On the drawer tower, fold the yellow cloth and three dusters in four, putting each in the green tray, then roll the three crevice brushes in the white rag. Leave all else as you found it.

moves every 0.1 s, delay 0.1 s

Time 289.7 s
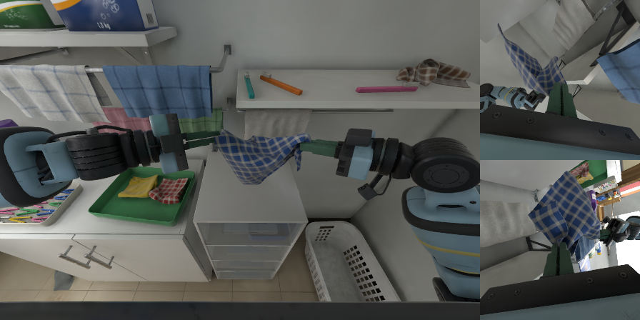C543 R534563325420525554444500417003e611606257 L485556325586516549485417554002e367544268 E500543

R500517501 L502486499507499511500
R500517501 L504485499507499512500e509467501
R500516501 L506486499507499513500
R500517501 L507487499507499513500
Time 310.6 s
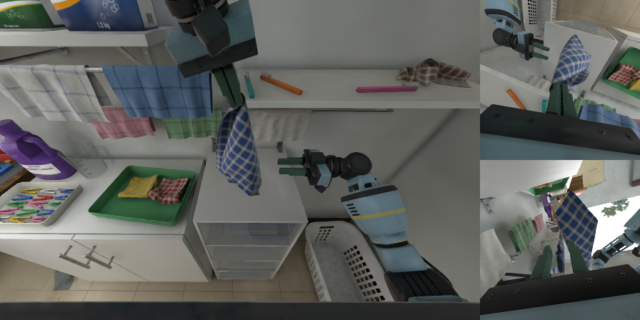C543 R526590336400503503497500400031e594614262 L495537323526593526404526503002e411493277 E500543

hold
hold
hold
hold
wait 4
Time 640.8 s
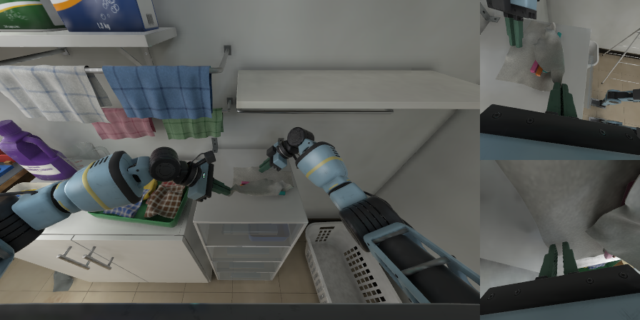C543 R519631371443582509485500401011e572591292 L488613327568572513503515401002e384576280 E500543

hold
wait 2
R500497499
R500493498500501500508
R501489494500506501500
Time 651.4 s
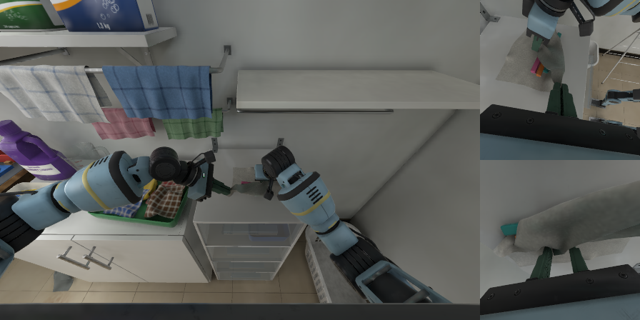C543 R523630355500590544400501499029e568611276 L488613327568572513503515401002e384576280 E500543

R500500500500500500490
hold
hold
hold
R500500500500500500491
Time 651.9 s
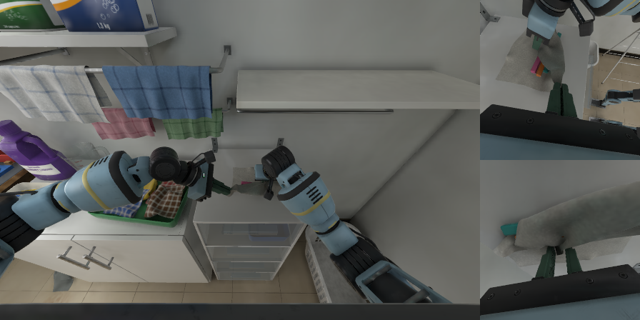C543 R523630355500590544400501499019e568611276 L488613327568572513503515401002e384576280 E500543

hold
hold
hold
R500500500500500500495
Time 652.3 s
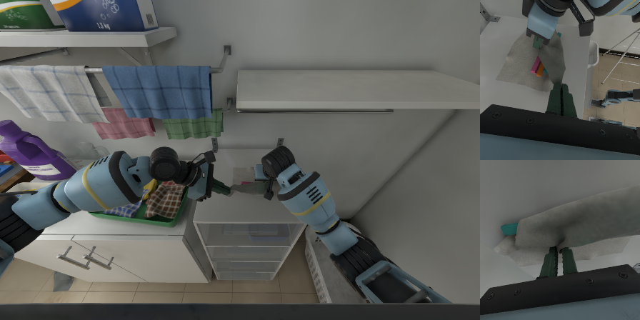C543 R523630355500590544400501499010e568611276 L488613327568572513503515401002e384576280 E500543

R500500500500500500495
hold
hold
hold
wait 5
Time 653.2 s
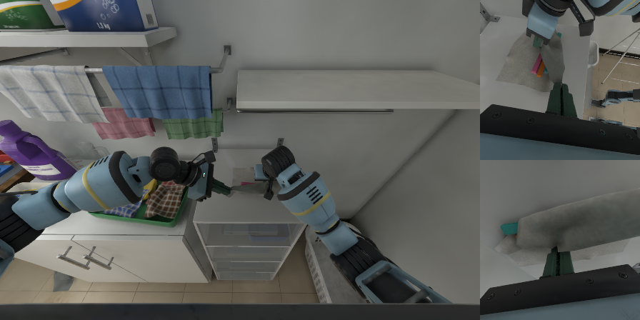C543 R523630355500590544400500499003e568611276 L488613327568572513503515401002e384576280 E500543

hold
hold
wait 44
R500498500
R500496500
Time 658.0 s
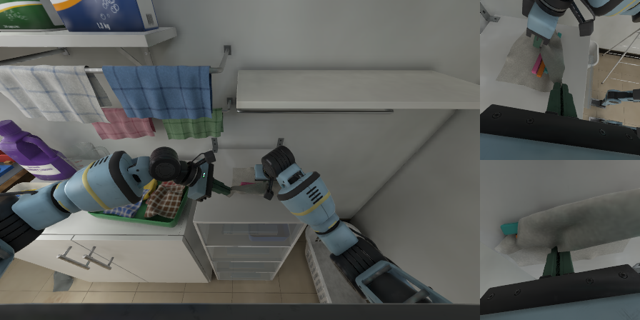C543 R523630355500590544400500499003e568611276 L488613327568572513503515401002e384576280 E500543

R500492499
R500490498500500501500
R500489497
R501490496
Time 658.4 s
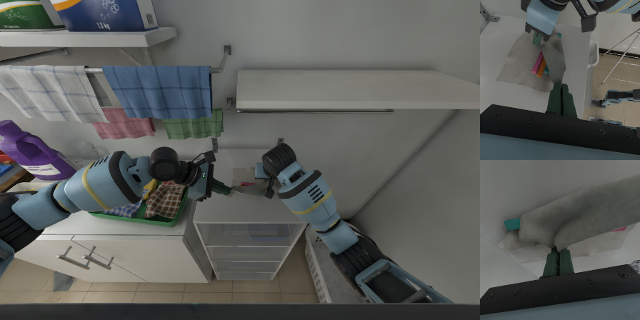C543 R523627354499590544400500499003e568611277 L488613327568572513503515401002e384576280 E500543

R501490495
R502491495
R502493496
R502495496
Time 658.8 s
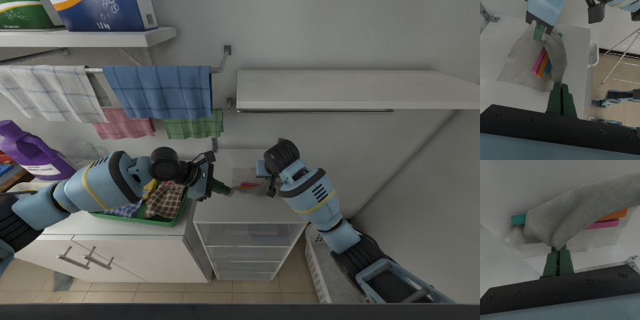C543 R524622352499590544400500499003e568610277 L488613327568572513503515401002e384576280 E500543

hold
hold
hold
R502497499
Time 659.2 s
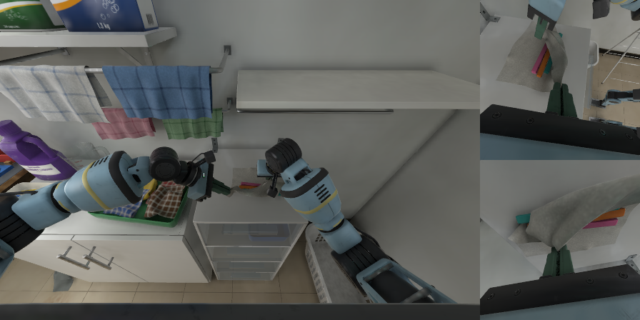C543 R524621351499590544400500499003e568610277 L488613327568572513503515401002e384576280 E500543

R503494498500499500500 L501500500
R505491497 L502500500501500500500
R506490496500499500500 L503500499
R507489495 L503500498501501499500
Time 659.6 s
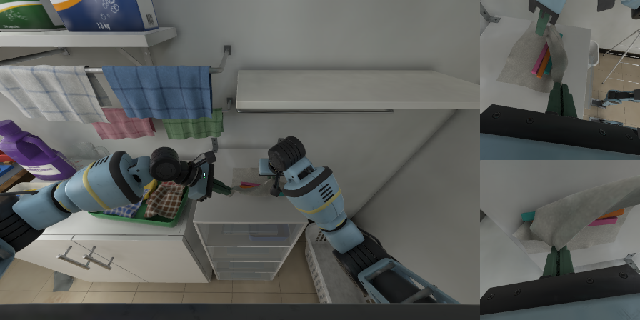C543 R526618350499590544400500498003e569610277 L488613327568572514503515401002e384576280 E500543

R507489494500498500500 L503500499e500498501
R507489494 L503500499501500500500
R507490493500499499500 L503500499501500500500
R507491492500499499500 L503501498501501500500
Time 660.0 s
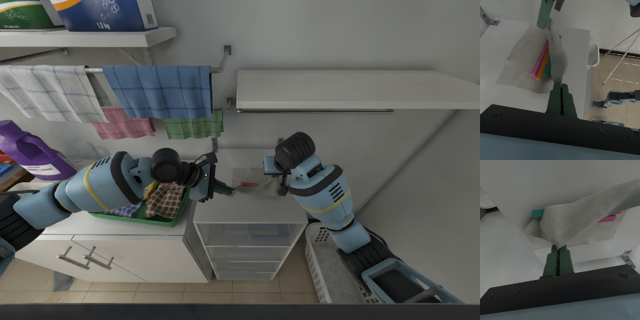C543 R529614348498590544400500496003e572609278 L490613326569571514503517401002e385576280 E500543

R507492492500498500500 L503500498501501499500
R507494491 L503500497501501500500
R507496491499498500500 L502501497502501500500
R506496490498498500500e510499499 L502501497502501500500
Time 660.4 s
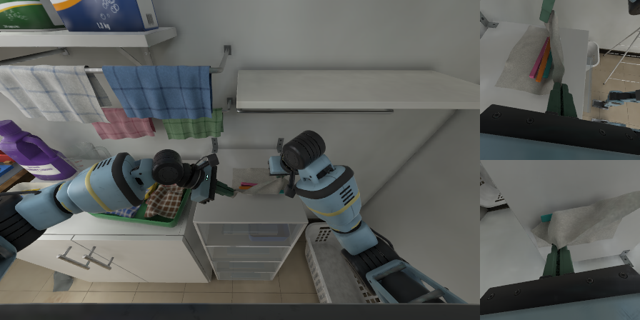C543 R532610344497590544400500493003e574610277 L491613325569571514501518402002e385576280 E500543

R506496489498498500500e513497500 L502501498502502500500
R506496488498498500500e518494500 L503501497502502501500
R507497487498497500500e522492501 L502502497502502501500
R507498486498497499500e523490501 L502503496503502500500
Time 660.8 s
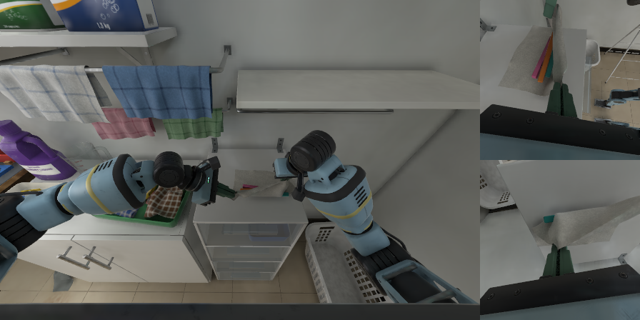C543 R535609339496591541400500490003e580608277 L492614324569571515499521402002e385576281 E500543

R506499486498498499500e522491500 L502504496503502500500
R505497487498498500500e519491500 L501502496502502501500
R505498487498498500500e517493499 L501504496502502501500
R505499487498497500500e515494498 L501504496502502501500
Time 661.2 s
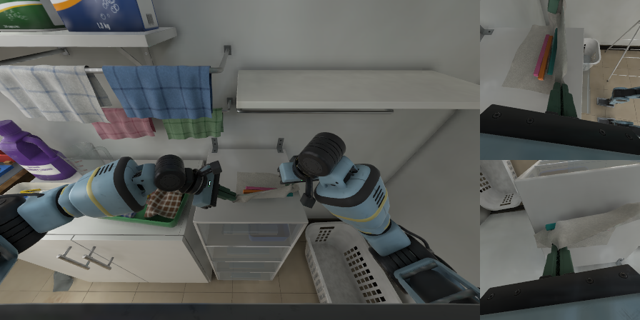C543 R537608333495592539401500486003e589605277 L493615322569571515496525403002e385577280 E500543

R505500487498497500500e513496496 L500504496502502501500
R504501488499497500500e512497495 L499504496502502501500
R505503488499498500500e513497495 L499505497503502501500
R505505488499497499500e514497494 L498507497503503502500
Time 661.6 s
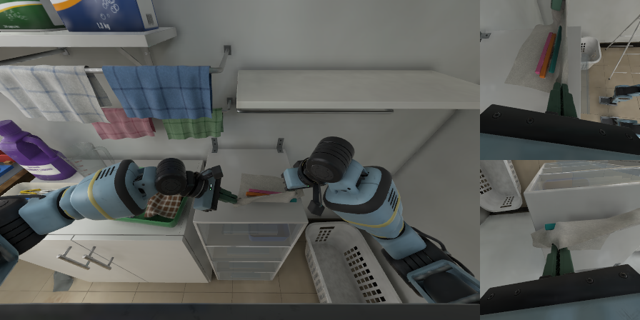C543 R538608328493593537402500482003e595603275 L494616321569570515493528404002e385578280 E500543

R505506488499497499500e514496494 L498507497502503502500
R504507488499497500500e516493493 L498506497502502502500
R504509489498497500500e518492493 L498507497502502502500
R505509490498497499490e517492494 L498507498503502502500
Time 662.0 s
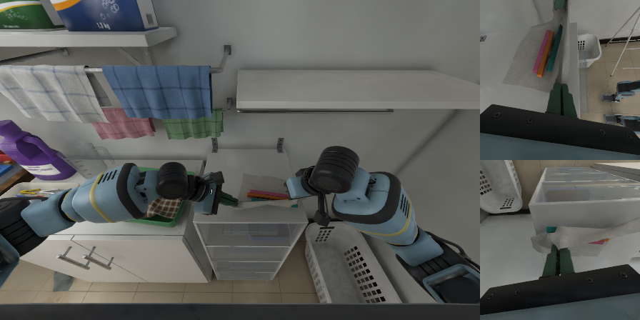C543 R539612322492593535402500478004e601601273 L494618319569571515488532406002e386579280 E500543

R504509490499498499500e514494494 L497508498502502502500
R503507492499498500500e512495495 L496507499501502502500
R504505494e510495496 L495505500501501502500
R504503497500499499500e506496498 L495503501501500501500
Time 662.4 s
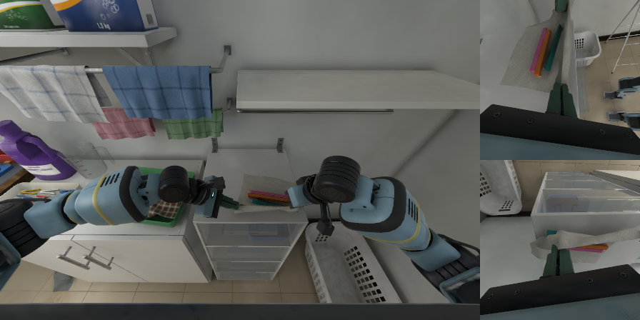C543 R540615318491594533403499475003e606599271 L495621318569571514484534407002e386579280 E500543

L495502501
hold
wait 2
L499501502
L503502502
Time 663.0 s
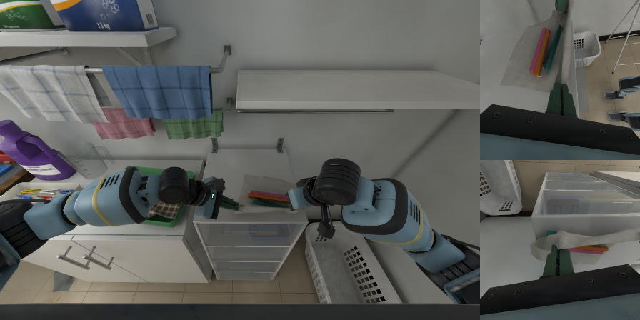C543 R540616318491594534403500474003e608598270 L495621318569571515484535408002e386580279 E500543

L503503502
L502504501500499501518
L501502501
L500501500500500501500
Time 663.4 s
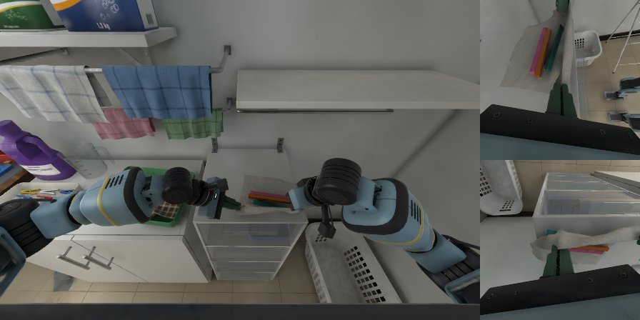C543 R541616318491594533403500474003e608598270 L497622318568571515484535408004e387581280 E500543

hold
L500500500500500500504
hold
hold
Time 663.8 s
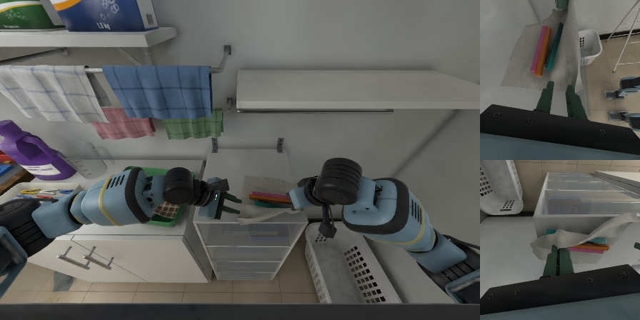C543 R541615318491594534403500474003e608598270 L497622318568572515484535408024e388581281 E500543

hold
L499499500
L496496499
L492492497
L486488496
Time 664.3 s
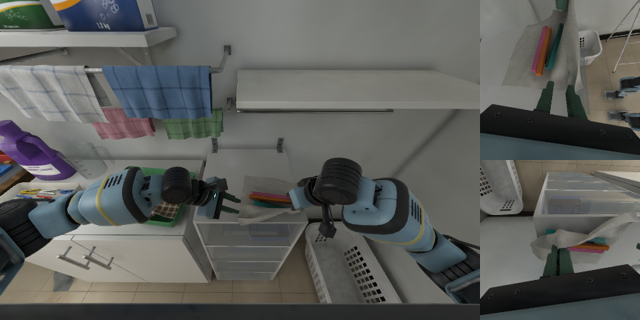C543 R541615318491594534403500474003e608598270 L495621318568572515484535408024e387580280 E500543

L481485497
L479485498
L479486499
L486491500
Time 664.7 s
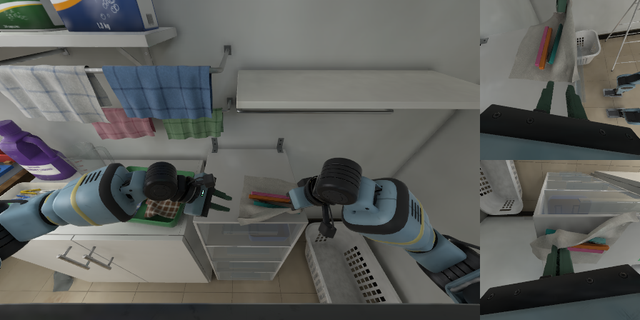C543 R541615318491594534403500474003e608598270 L487615317568572516484535408024e381576277 E500543

hold
hold
hold
hold
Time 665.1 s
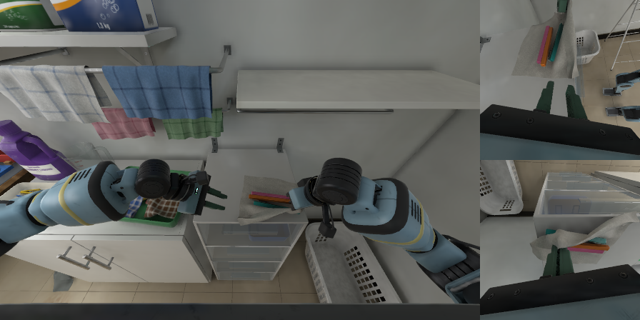C543 R541616318491594534403500474003e608598270 L485613316568572515484535408024e378575275 E500543

L503500503499498500500
L507500507498495499497
L511501511496493499500e510500509
L513501514495491499500
L515501516495489498500
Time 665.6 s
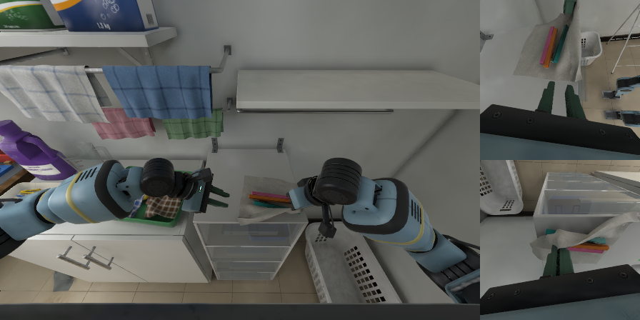C543 R541616318491594534403500474003e608598270 L488614319568572517490532406021e381575277 E500543

L517502517495488498496
L518502517495488498500
L518502517494488498500
L518503517494488498500
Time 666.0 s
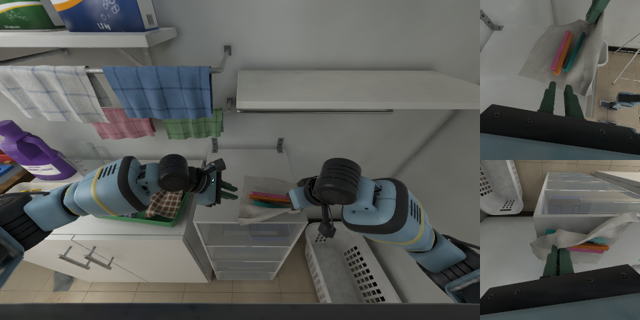C543 R541616318491594534403500474003e608598270 L495614327566571523507524403017e388578282 E500543

L519502517495489498497
L520503517495489499500e527517508
L521503517495490499500e533533501
L522505517495490499500e539538497
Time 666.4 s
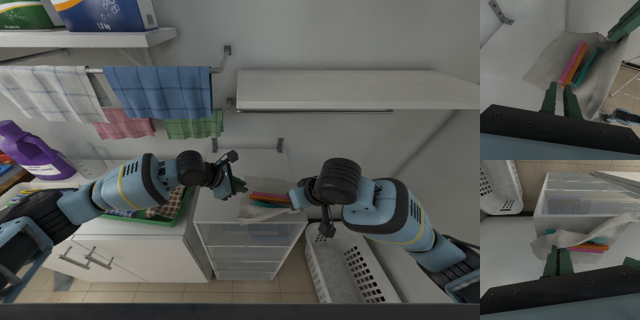C543 R541616318491594534403500474003e608598270 L503615334564572528524516404014e398582287 E500543

L523505518496491499500e541532497
L525506519496492499500e542525498
L526507519496492499500e543520498
L525507518497492499500e542515497
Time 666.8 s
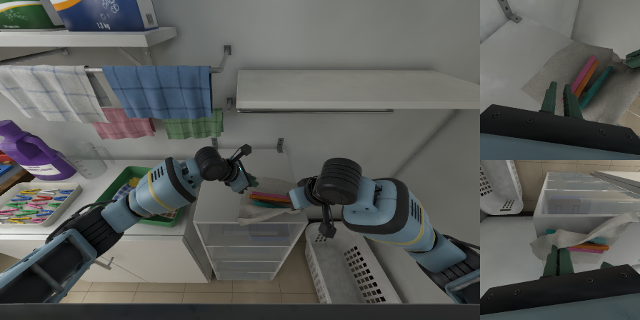C543 R541615318491594534403500474003e608598270 L513617342561573531537508407014e415596286 E500543

L523509517497492499497e540512496
L521511516497492499497e537510495
L518512515497492499500e534508494
L514513512498494500500e529507493
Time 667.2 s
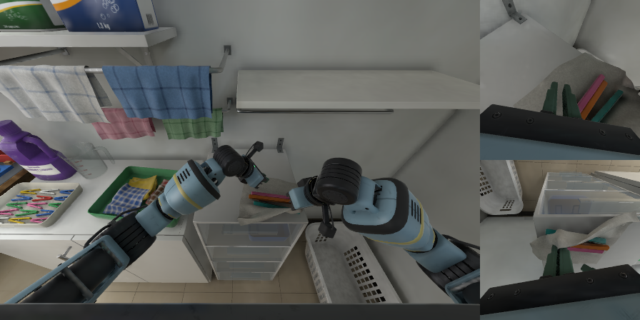C543 R541616318491594534403500474003e608598270 L522621350559574533548502412011e433601285 E500543

L510516508499497500500e523508492
L506516506e518509491
L504514504e515508491
L502508503e509504494
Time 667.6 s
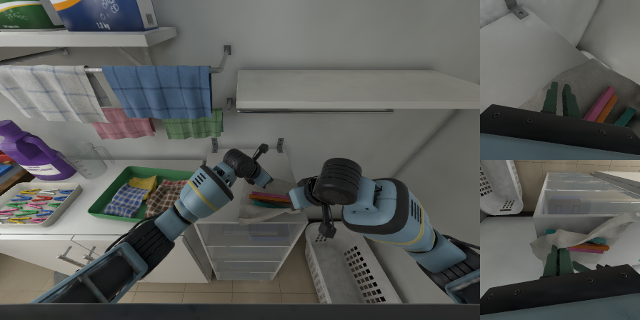C543 R541616318491594534403500474003e608598270 L527628354557575535552499415011e443604281 E500543

hold
hold
hold
hold
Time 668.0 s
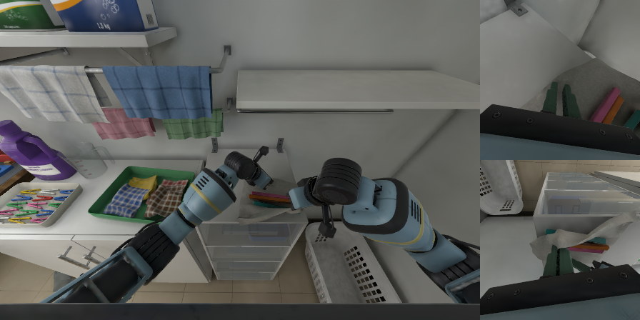C543 R541616318491594534403500474003e608598270 L528630355557574535553500415011e446606280 E500543

hold
L500501500
hold
L500502500
hold
hold
L500503500
hold
L500502500
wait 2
L499502501
R500501501e503495502 L498502502e504503497
Re505492503 L497502504500499500500e506504496
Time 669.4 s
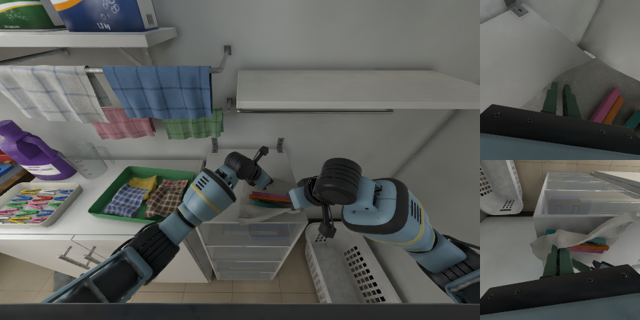C543 R541616318491594534403500474003e608598270 L528630355557574535553500415011e446606280 E500543

R500502501e505492503 L497502504500498500500e506503496
R499502501 L496502505500498501500
R499503501 L495502506499498501500
R499503501 L494502507499497500500
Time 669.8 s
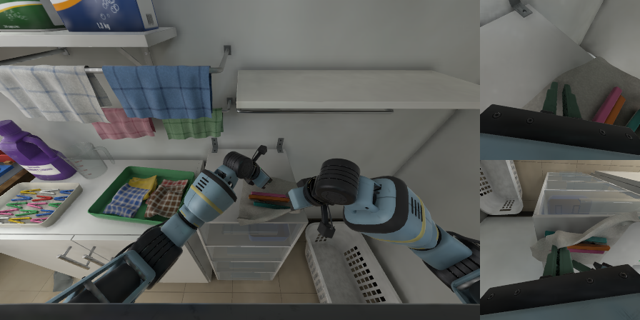C543 R540616318491594534403500474003e610595271 L526630356557574537554500416011e448607279 E500543

R499503501 L494502507500497500500e504501498
R499503501 L494502507e506502497
R499503501 L494502507500498501500e506501498
R499503501 L494502508500497500500
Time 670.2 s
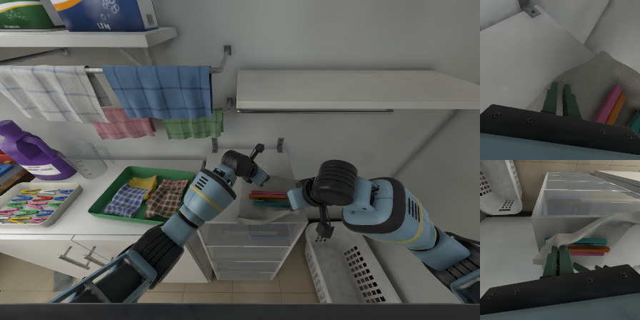C543 R540618319491594534403500474003e610596271 L524630359555574538557500418011e449607278 E500543

R499503502 L494502508500497500500
R499504501 L494502508499497500500
R499503501 L493502509499497501500
R499503501 L494502508500497501500
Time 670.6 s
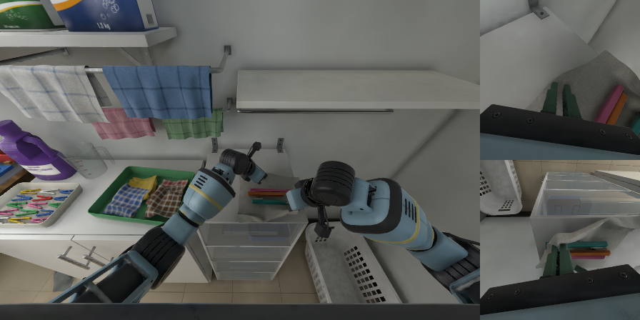C543 R540619319491594534403500474003e609596271 L522630362554574540560500420011e449606279 E500543

R499503501 L494502508
R500503501 L493502508500498500500
R500503501 L493502508500497500500
R500503501 L494502507500497500500
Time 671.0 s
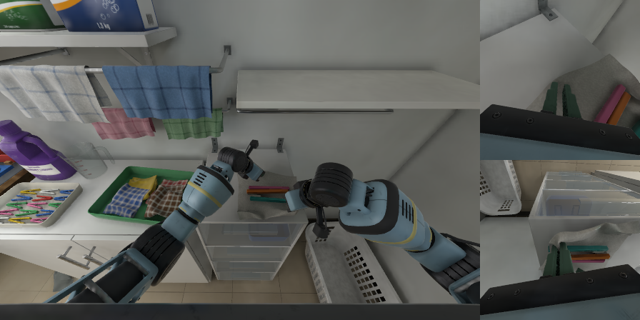C543 R539620319491594534403500474003e609597270 L519630365553574542562500422011e449605280 E500543

R499503501 L495502507500498501500
R499502501 L495502507500498501500
R499502501 L495502506500498500500
L496502505500498500500
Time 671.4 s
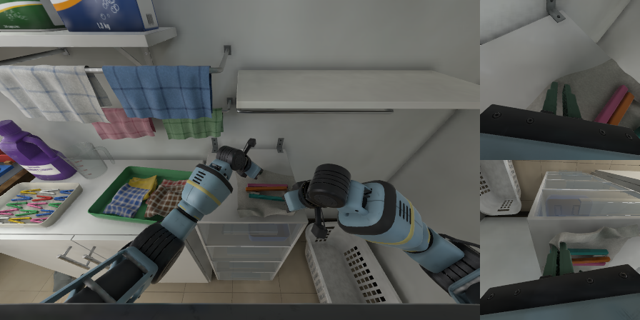C543 R539621320491594534403500474003e609597270 L517630368551574544565500424011e449604280 E500543

R500501500 L497502504
hold
hold
hold
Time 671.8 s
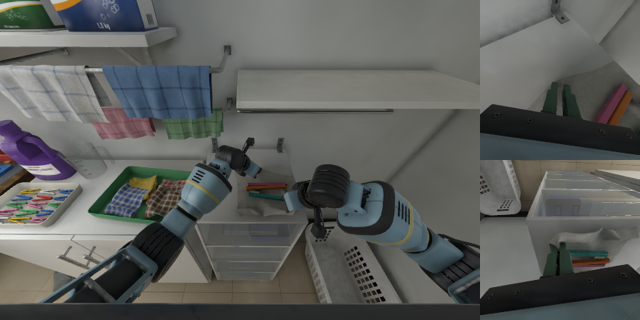C543 R539622320491594534403500474003e609597270 L516630369551574544566500425011e449604281 E500543

hold
R501500500500498501500
R501500500502495501500
R501500500504492502500
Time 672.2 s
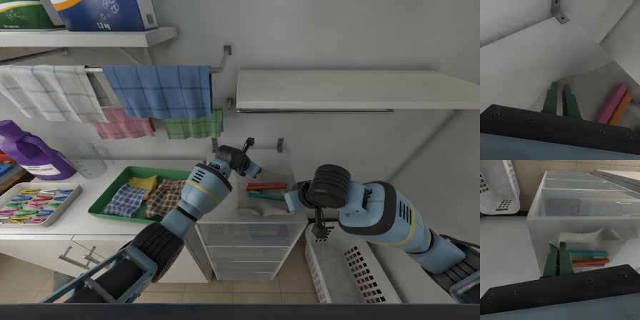C543 R539622320490593534404500472003e609597270 L516630369551574544566500425011e449604281 E500543

R501501499504489503500
R501501499505487503500
R501500499506487503500
R501500500506487504500
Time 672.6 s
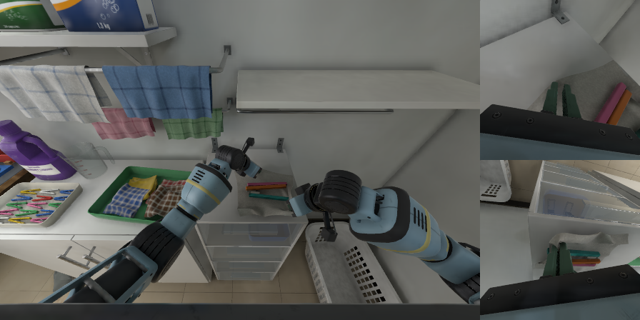C543 R539622320480590539410499457003e614596265 L516630369551574544566500425011e449604281 E500543

R501500500506486504500
R502500499506486504500
R502501499506486504500
R501501500506487504500
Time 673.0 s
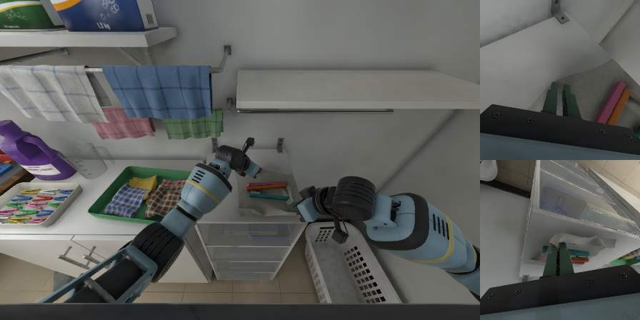C543 R540622320467585541420498440003e621593259 L516630369551574545566500425011e449604281 E500543

R501500500506487504500
R501500499506487504500
R501501500506487505500
R501501499506488507500
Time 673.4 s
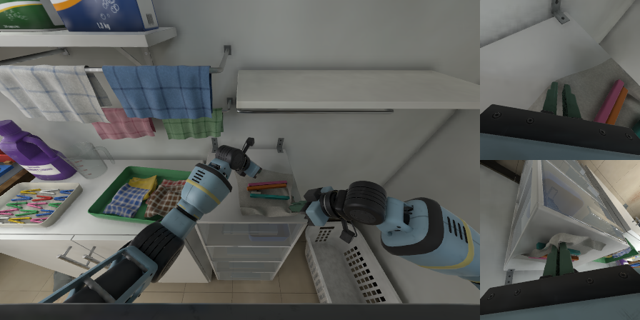C543 R540622320454579541433500426003e627590253 L516630369551574545566500425011e449604281 E500543

R501501499507488508500
R501501499507489508500
R501500500507489508500
R501500500507489507500
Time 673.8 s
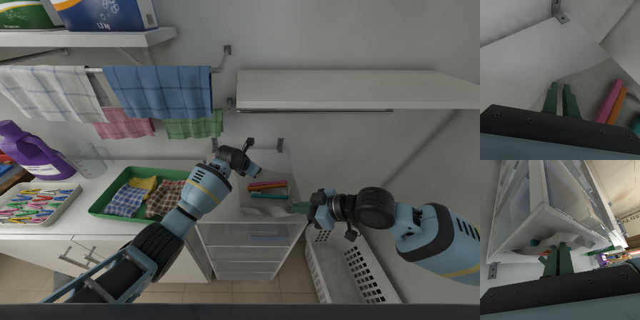C543 R540623319439569539447501415003e631586247 L516630369550574545566500425011e449604281 E500543

R501501499507489507500
R501501499507489508500
R501501499507489508500 L499502500
R501501499507489508500
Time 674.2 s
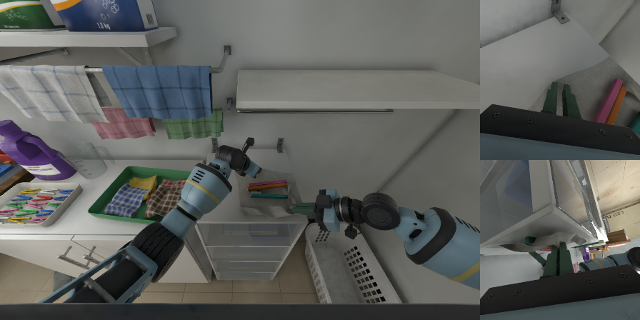C543 R541623319425557535461505408003e634584244 L516630369550574545566500425011e449604281 E500543

R501501499507489508500
R500500499507488508500
R500500499508489507500
R500500499510491506500e495511495
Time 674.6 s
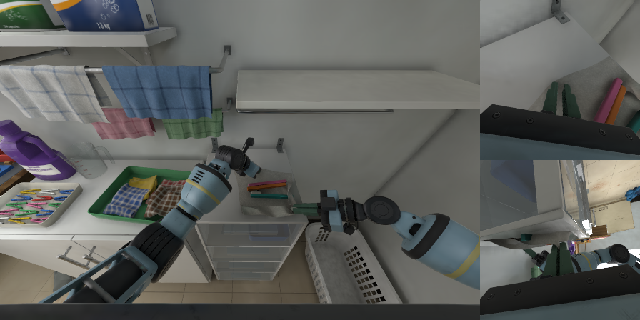C543 R541623318414544526476510404003e632587242 L516630369550574545566500425011e449604281 E500543

R501501499512494505500
R501500499514495504500
R500501498514495504500
R500500499514495504500
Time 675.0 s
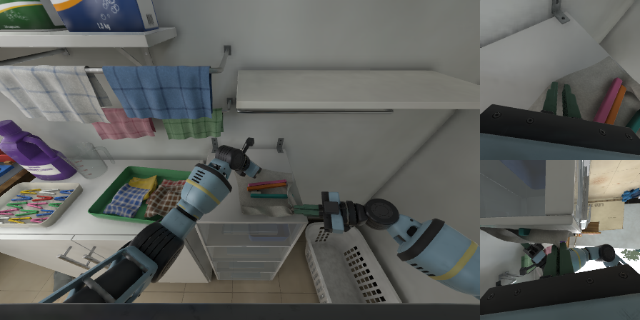C543 R542623318409533525483527405003e630593239 L516630369550574545566500425011e449604281 E500543

R501501499514495503500
R500501499514495503500
R500501499514495504500
R500500499514495504500
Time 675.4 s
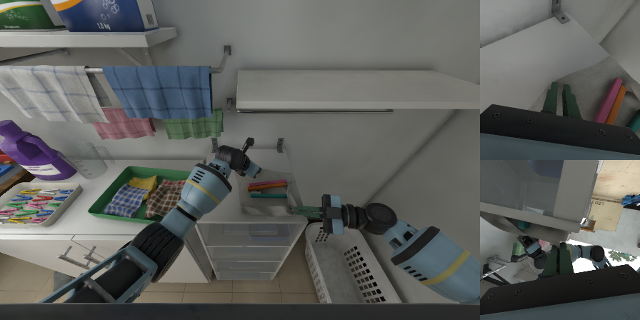C543 R542624317406523524488545411003e626599235 L516630369550574545566500425011e449604281 E500543

R501500499514496504500
R501501498514496504500e491511498
R500501498514495504500
R500500499513495503500
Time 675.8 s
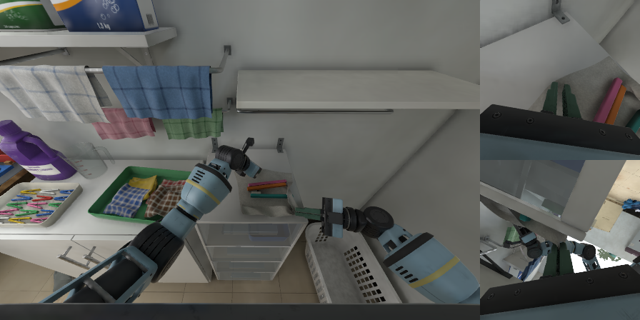C543 R542624317403512522490562422003e622605233 L516630369550574545566500425011e449604281 E500543

R500500499511496503500
R500500499509497503500
R500501499507498502500
R500500500
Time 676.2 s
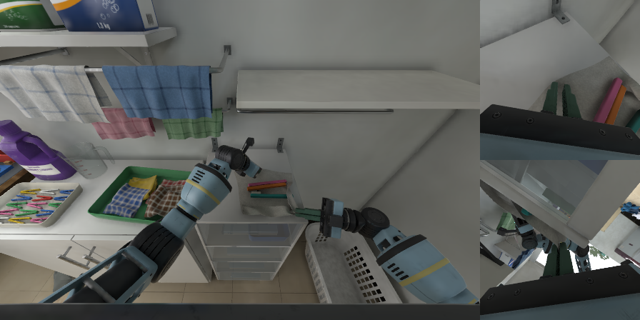C543 R542624316402504517491573432003e617609233 L516630369550574545566500425011e449604281 E500543

R501500500501499500500
hold
hold
hold
L500495500
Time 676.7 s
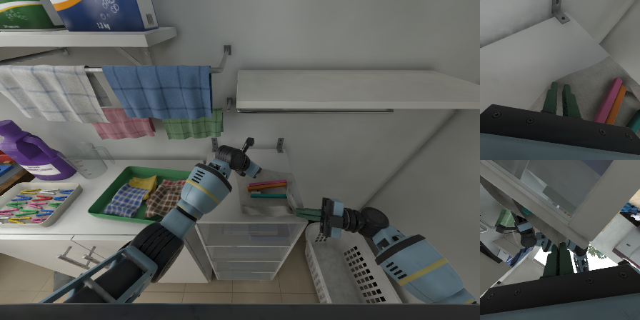C543 R542624316401504516492574433003e617610234 L516630369550574545566500425011e449604281 E500543

L499488499499500500497
L497481493
L493479485e499509491
L489481475e500517483
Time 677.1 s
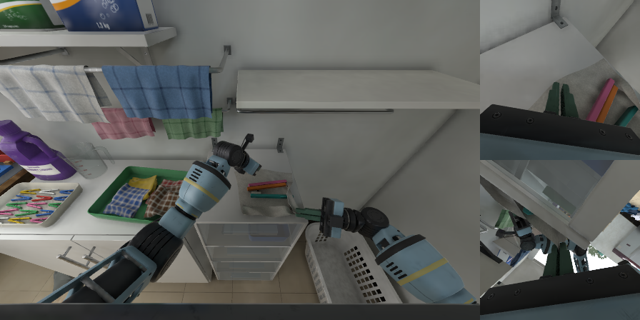C543 R542624316401504516492574433003e617610233 L515624367550574544566500425005e448604281 E500543

L487483469500501501500e502520478
L487490471499504502500e498516483
L489496476499507503500
L490501479498510504504
